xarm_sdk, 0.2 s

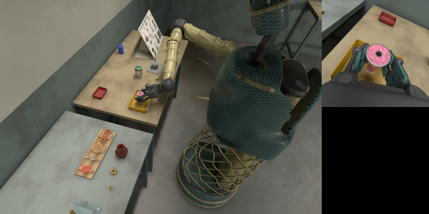R 643 59 70, 78 19 -60, 25 -97 1, 45. Base. Camera 205 892 1014, 21 -63 -74, -93 -37 5
arm.set_servo_cartesian([643.2, 58.8, 69.6, 179.2, -53.1, 14.9])
arm.set_gripper_position(344)
base.move(0.0, 0.0, 0.0)

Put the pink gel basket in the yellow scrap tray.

arm.set_servo_cartesian([642.4, 58.6, 49.0, 179.3, -53.1, 14.8])
arm.set_gripper_position(316)
